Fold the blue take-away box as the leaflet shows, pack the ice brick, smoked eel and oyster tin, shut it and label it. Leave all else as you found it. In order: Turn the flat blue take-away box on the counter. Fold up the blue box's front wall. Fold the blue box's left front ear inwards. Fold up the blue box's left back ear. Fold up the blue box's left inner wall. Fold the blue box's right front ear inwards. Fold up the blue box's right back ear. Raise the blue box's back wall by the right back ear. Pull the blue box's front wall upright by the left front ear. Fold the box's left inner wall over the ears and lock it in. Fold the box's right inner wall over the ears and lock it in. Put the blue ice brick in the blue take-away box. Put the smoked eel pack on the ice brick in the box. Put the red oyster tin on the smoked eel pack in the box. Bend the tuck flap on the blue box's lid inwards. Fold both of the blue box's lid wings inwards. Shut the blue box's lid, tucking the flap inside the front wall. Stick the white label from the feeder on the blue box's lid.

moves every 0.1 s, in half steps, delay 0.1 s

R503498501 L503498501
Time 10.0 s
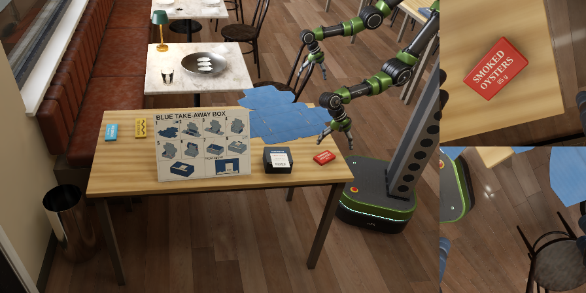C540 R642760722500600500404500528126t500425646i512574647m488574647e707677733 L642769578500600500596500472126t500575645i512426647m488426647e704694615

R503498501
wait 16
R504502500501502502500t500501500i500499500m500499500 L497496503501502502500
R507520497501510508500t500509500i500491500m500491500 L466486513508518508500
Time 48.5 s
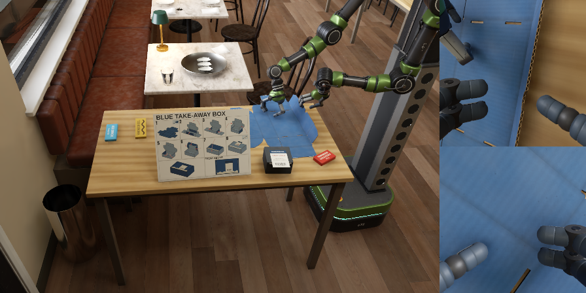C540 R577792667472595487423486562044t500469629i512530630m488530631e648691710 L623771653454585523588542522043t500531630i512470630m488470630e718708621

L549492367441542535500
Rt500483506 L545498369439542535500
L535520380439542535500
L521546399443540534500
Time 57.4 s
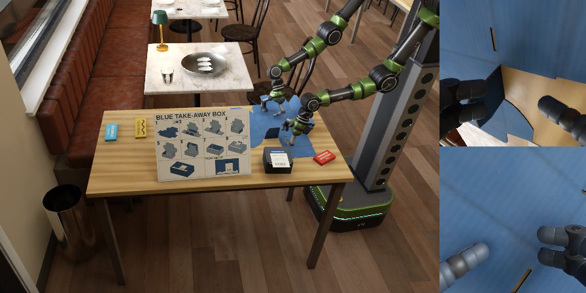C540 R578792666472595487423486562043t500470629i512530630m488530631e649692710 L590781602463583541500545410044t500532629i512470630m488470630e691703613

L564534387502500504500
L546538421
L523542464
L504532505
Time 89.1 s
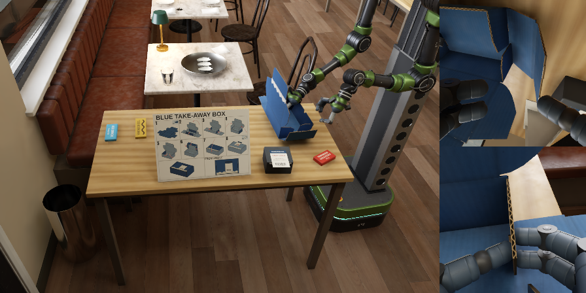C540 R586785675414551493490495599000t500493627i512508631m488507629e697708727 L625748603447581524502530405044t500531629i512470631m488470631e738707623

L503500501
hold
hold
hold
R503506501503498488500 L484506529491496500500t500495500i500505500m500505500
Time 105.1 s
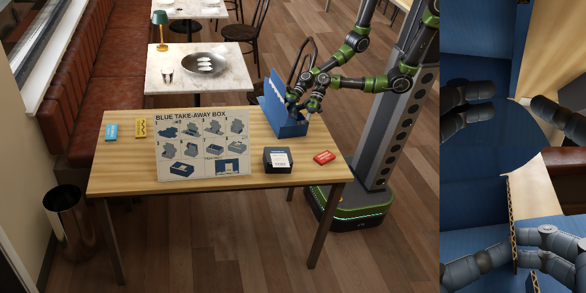C540 R583785674416554492488495599000t500494627i512508631m488508630e695708726 L602768619440579490520503402031t500525629i512477630m488477630e714708622

L502498499
Rt500510493i500491495m500490494
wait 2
L488498533513512485500
L476498565527522473500t500496498i500502499m500503499
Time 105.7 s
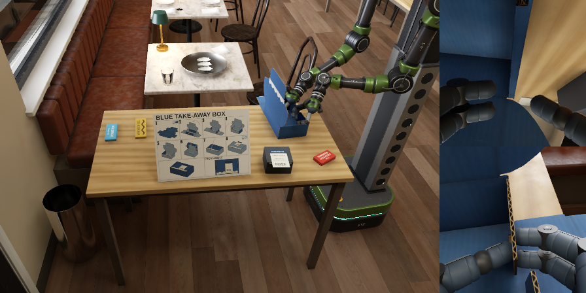C540 R583785674416554492488495599000t500494627i512508631m488508630e695708726 L602768619440579490520503402031t500525629i512477630m488477630e715708622

L464500592540532461500t500497500i500503500m500503500
L459510596542534457500t500497499i500502500m500502499
L459534586543536455500t500493497i500506498m500506498
Rt500508495i500493496m500492495 L462558567544536457500t500499500i500500501m500501500
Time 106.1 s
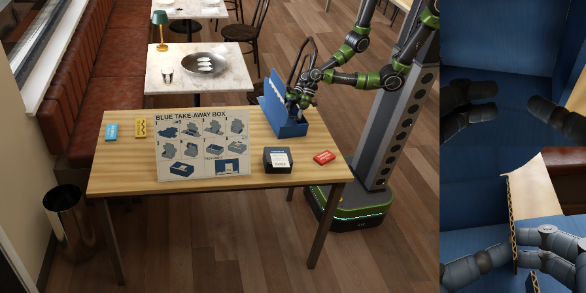C540 R583785674416554492488495599000t500494627i512508631m488508630e695708726 L597770634459590516506520402025t500521628i512479630m488479630e705706624

R504502498t500503499i500497499m500497499 L467586539540532461500t500496499i500503499m500504499
R504502498499500507500t500499500i500501500m500501500 L473598518534526468500t500503502i500499501m500498501
Rt500498500i500502500m500502500 L485586505523516479500t500502502i500500501m500499501
Rt500497500i500503500m500503500 L495562498t500502502
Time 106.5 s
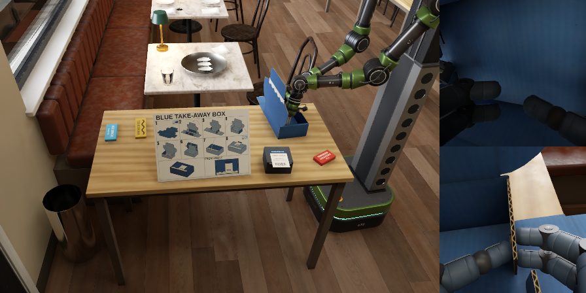C540 R583785674416553492488495599000t500493627i512509631m488509630e695708726 L592784641484590541496541409020t500519628i512481630m488482629e685700625

Rt500496500i500504500m500504500 L502544499
Rt500486501i500512499m500512500 L504536498
Rt500487501 L502534499
R504496500t500496502i500503500m500503501 L502534499
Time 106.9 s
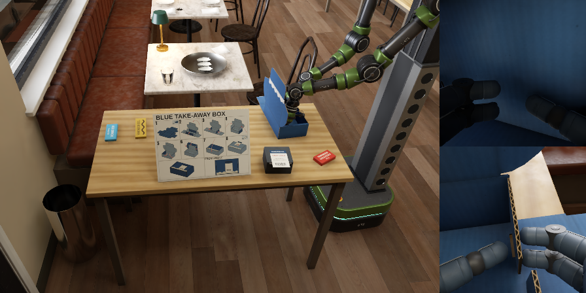C540 R583785674416554492487495599016t500484628i512517631m488516630e695708726 L591791641487589545495544411022t500520629i512481631m488481630e677696625

R508476499499498503500t500493501i500506500m500507500 L503528501
R513454499499496494500t500490501i500510500m500510500 Lt500505504
R514436503501494487500i500510500 Lt500508507
R514432507506490484500t500493500 Lt500511508
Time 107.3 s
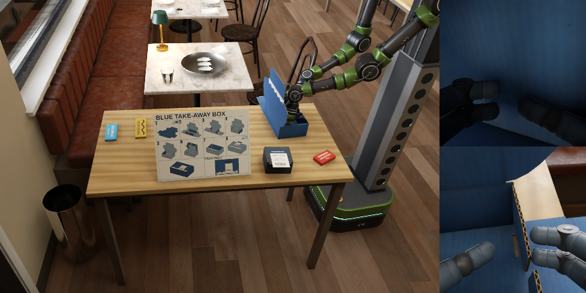C540 R584781673417555490485496599035t500473629i512526631m488526631e697708727 L591794640487589544495544410015t500513623i512481631m488481630e674694625

R511432515523474499500 Lt500513509
R506436519547454517500 Lt500514510
R503446523569436533500 L505514507502502499500t500516511
R506456519583426540500 Lt500517511
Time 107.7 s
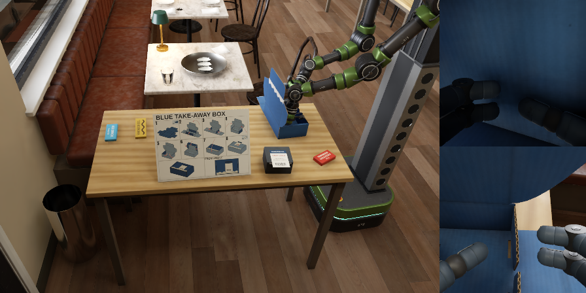C540 R586769675419557485469480593044t500469629i512530631m488530631e702708729 L591793640487589543495543410016t500514624i512481631m488481630e674694625

R512468517591424543500 Lt500518511
R519476514590428541500 Lt500519511
R517486510567448529500 Lt500521511
Lt500521511
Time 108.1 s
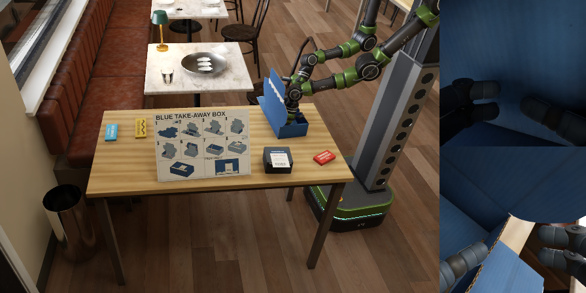C540 R589763678415547475448432551044t500469629i512530631m488530631e705708730 L591793641488589543495543410017t500515626i512481631m488481630e674694625

Lt500522511
L504522505
Lt500522510
Lt500523510
Lt500524510
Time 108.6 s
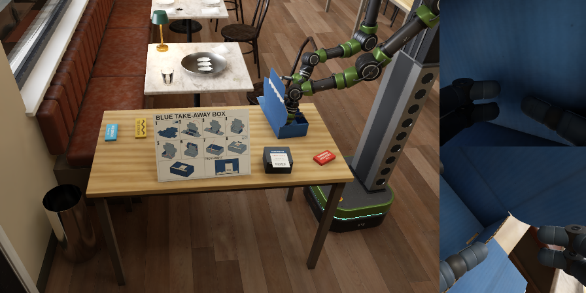C540 R590763678415546474447425540044t500469629i512530631m488530631e706708731 L591792641487589543495543410018t500516627i512481631m488481630e674694625

hold
R495504498 Lt500524510
Lt500525510
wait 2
R511500500533476512500 Lt500525509
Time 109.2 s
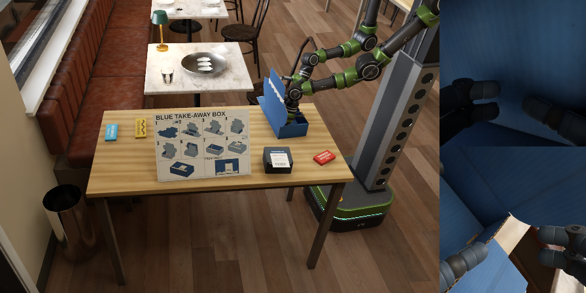C540 R590763678415546474447425540044t500469629i512530631m488530631e706708730 L591792641487589543495543410019t500517627i512481631m488481630e674694625

R523500503566452521500 Lt500526509
R534502503593432527500
R535508504602424523500
R532514503602420519500
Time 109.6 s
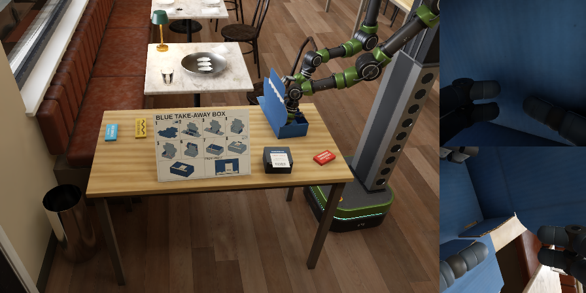C540 R594763678418547468451413497044t500469629i512530631m488530630e707708731 L591792641487589543495543410020t500518627i512481631m488481630e674694625

R525520502601418512500
R514528503596412506500
R503534503591406499500
R496538502585400494500
